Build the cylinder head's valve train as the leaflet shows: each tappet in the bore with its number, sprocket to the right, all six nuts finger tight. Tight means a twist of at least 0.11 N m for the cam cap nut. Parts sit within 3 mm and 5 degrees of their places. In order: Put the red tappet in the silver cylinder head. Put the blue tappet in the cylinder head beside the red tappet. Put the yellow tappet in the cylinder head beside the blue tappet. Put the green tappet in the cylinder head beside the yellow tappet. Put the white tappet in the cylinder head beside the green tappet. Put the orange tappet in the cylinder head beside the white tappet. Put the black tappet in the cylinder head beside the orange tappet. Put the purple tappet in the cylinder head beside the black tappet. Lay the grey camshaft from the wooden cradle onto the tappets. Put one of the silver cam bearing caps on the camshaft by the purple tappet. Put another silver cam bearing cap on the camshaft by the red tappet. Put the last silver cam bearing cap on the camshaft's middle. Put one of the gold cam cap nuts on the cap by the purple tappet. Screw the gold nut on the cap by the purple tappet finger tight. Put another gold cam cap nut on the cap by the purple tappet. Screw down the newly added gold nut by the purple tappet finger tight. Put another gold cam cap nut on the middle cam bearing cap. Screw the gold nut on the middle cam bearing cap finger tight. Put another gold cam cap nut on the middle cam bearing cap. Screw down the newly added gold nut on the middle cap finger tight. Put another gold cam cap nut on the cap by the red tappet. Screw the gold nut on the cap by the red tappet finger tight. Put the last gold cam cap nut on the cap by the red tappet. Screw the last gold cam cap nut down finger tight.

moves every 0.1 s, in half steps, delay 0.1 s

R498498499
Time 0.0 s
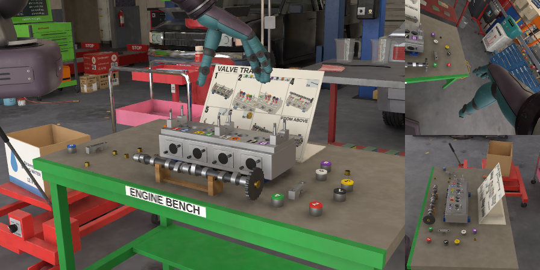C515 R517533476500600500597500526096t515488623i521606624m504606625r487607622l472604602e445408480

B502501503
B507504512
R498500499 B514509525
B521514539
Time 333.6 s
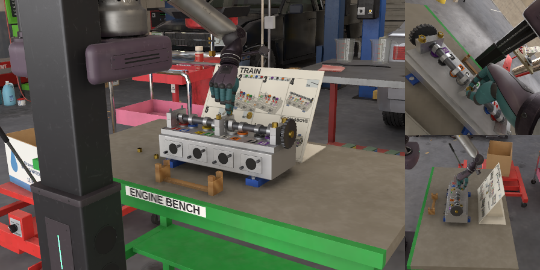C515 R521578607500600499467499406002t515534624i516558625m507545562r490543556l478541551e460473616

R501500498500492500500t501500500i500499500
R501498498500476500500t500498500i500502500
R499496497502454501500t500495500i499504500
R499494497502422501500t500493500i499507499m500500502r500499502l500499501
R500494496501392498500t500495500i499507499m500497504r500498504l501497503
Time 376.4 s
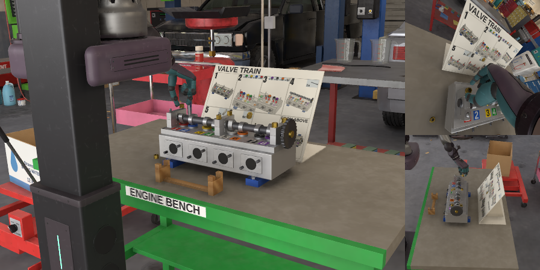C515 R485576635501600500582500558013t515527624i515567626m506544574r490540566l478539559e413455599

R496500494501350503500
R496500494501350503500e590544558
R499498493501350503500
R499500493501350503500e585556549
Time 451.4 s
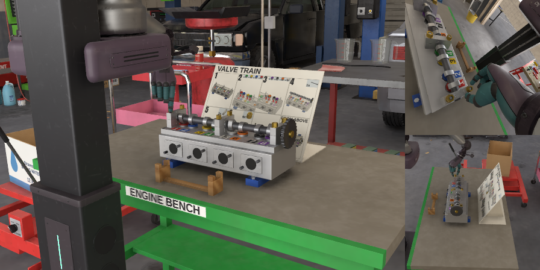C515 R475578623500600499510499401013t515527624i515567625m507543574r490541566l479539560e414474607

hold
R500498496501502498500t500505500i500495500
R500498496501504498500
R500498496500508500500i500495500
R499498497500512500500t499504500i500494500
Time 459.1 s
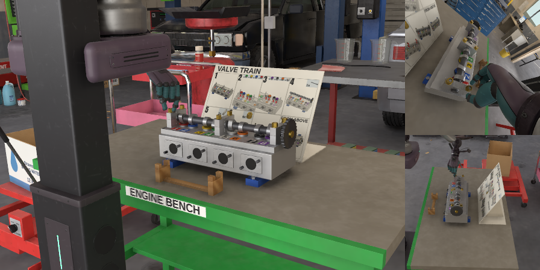C515 R475578622500600500569500428015t513526624i516568625m507544566r490541558l478540553e396477595

Ri500499501m499500506r500500506l500500502
R502496496t501498500i500500501m499500506l500500502
R502482496m500500502r500499505
R502462496i500501500m500500502r500500502
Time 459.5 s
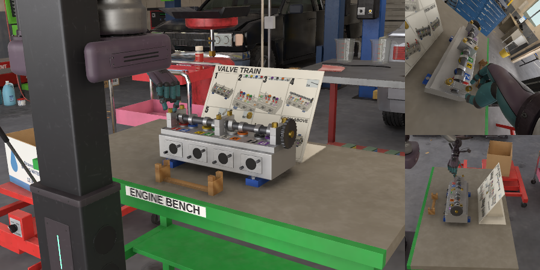C515 R475578622500600499569500428016t515525624i515569626m506543573r490540564l478540557e396477595

R500436496l500500502
R499414493
R494404477
R487404454l501500501e471434446
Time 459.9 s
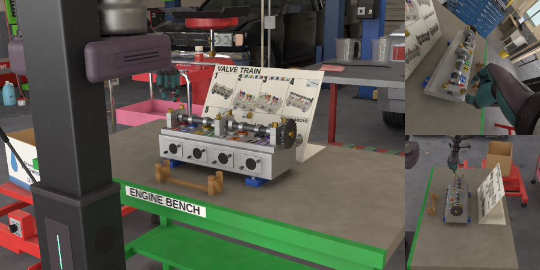C515 R475567622500600500569500428018t515524624i515570626m506543574r490540566l478540559e395471593

R478412418500502500500e460436427
R469422391l501499501
R468434379
R470446385
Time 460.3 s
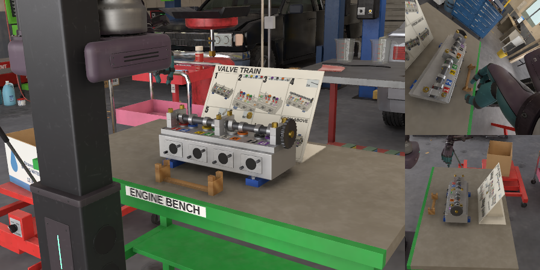C515 R471553609500600500569500427018t515524624i515570626m506543574r490540566l479539560e390460582

R476460408
R482472433
R490484462
hold
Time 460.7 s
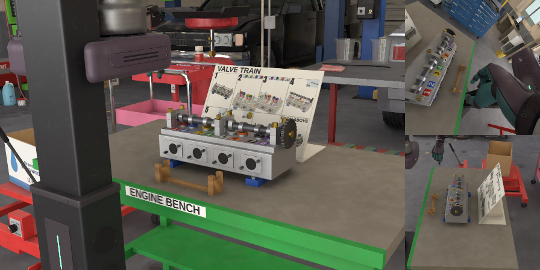C515 R467546594500600500569500427018t515524624i515570626m506543574r490540566l479539560e385451568

hold
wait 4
R503500499
hold
hold
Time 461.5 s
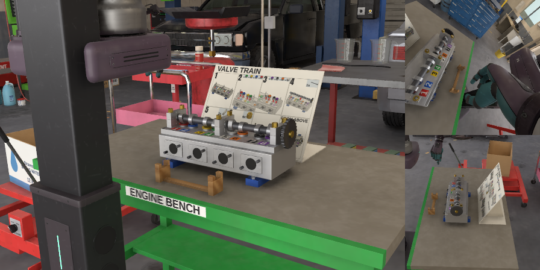C515 R467546593500600500569500427018t515524624i515570626m506543574r490540566l479539560e384450566

hold
R501500498
hold
hold
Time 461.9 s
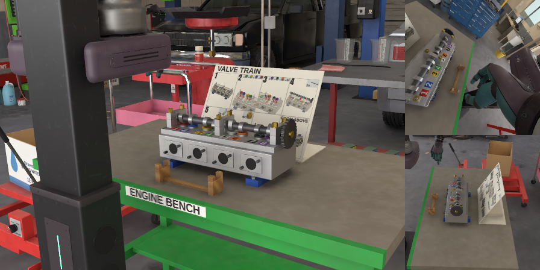C515 R467546593500600500569500427018t515524624i515570626m506543574r490540566l479539560e385450566

hold
hold
hold
hold
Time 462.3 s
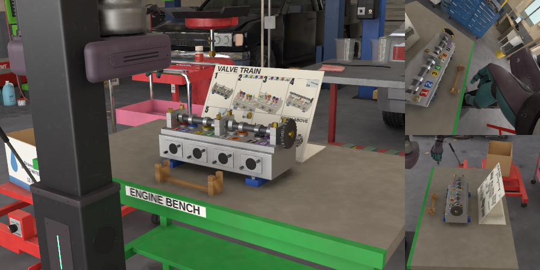C515 R467546593500600500569500427018t515524624i515570626m506543574r490540566l479539560e385450566

done
